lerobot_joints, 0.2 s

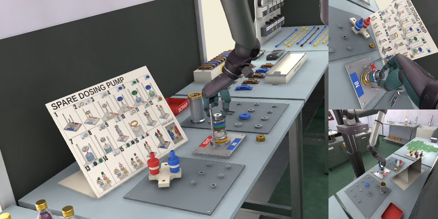R joints -24 86 -31 105 -30 -56 25, 490 4 911, 7 -12 -99, 84 54 -1, 13, tips 16 25 124, 15 62 125, 7 44 65, -9 41 58, -21 40 52. Torso joints 974. Base. Camera -13 1119 1369, 50 -80 -32, -86 -49 -13
{"j1.pos": -24.1, "j2.pos": 86.0, "j3.pos": -31.3, "j4.pos": 104.8, "j5.pos": -30.2, "j6.pos": -56.1, "j7.pos": 24.5, "grip.pos": 14, "thumb_x.pos": 15.8, "thumb_y.pos": 24.9, "thumb_z.pos": 124.0, "index_x.pos": 15.4, "index_y.pos": 62.1, "index_z.pos": 124.6, "middle_x.pos": 6.8, "middle_y.pos": 43.6, "middle_z.pos": 65.1, "ring_x.pos": -9.4, "ring_y.pos": 40.6, "ring_z.pos": 57.7, "little_x.pos": -21.3, "little_y.pos": 40.1, "little_z.pos": 52.1, "t1.pos": 974.1, "forward.pos": 0.0, "left.pos": 0.0, "turn_left.pos": 0.0}

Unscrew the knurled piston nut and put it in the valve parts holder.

{"j1.pos": -17.9, "j2.pos": 89.1, "j3.pos": -38.5, "j4.pos": 93.4, "j5.pos": -61.5, "j6.pos": -69.6, "j7.pos": 27.0, "grip.pos": 0, "thumb_x.pos": 15.1, "thumb_y.pos": 40.3, "thumb_z.pos": 120.2, "index_x.pos": 16.9, "index_y.pos": 51.9, "index_z.pos": 121.6, "middle_x.pos": 6.8, "middle_y.pos": 44.6, "middle_z.pos": 62.7, "ring_x.pos": -10.4, "ring_y.pos": 41.2, "ring_z.pos": 56.2, "little_x.pos": -21.3, "little_y.pos": 40.9, "little_z.pos": 51.5, "t1.pos": 972.8, "forward.pos": 0.2, "left.pos": 0.0, "turn_left.pos": 0.0}
